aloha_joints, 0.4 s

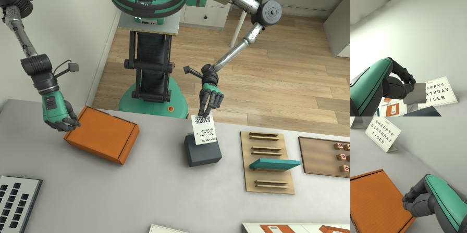R joints 79 56 -77 98 70 -48 34, 585 -173 1001, 4 23 -97, 96 25 9, 0, tips 14 40 124, 22 48 125, 4 49 125, -13 51 122, -28 53 109. L joints 15 75 -50 122 -74 -59 145, 503 263 1022, 93 -19 -32, -35 -18 -92, 0, tips 15 -43 123, 24 -52 126, 6 -58 125, -10 -42 56, -22 -42 51. Torso joints 298. Base. Camera 864 160 1689, -45 1 -89, -9 99 6
[0.255, 1.303, -0.869, 2.125, -1.293, -1.032, 2.527, 0.00, 0.015, -0.043, 0.123, 0.024, -0.052, 0.126, 0.006, -0.058, 0.125, -0.010, -0.042, 0.056, -0.022, -0.042, 0.051, 1.375, 0.981, -1.346, 1.705, 1.229, -0.845, 0.589, 0.00, 0.014, 0.040, 0.124, 0.022, 0.048, 0.125, 0.004, 0.049, 0.125, -0.013, 0.051, 0.122, -0.028, 0.053, 0.109, 0.298, 0.000, 0.000, 0.000]

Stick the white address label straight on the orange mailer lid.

[0.367, 1.177, -0.912, 2.173, -1.241, -0.931, 2.366, 0.00, 0.016, -0.049, 0.121, 0.022, -0.046, 0.124, 0.006, -0.056, 0.123, -0.010, -0.044, 0.055, -0.022, -0.042, 0.051, 1.376, 0.982, -1.345, 1.706, 1.231, -0.847, 0.589, 0.00, 0.014, 0.044, 0.123, 0.021, 0.050, 0.125, 0.004, 0.049, 0.125, -0.013, 0.051, 0.122, -0.028, 0.053, 0.109, 0.297, 0.000, 0.000, 0.000]
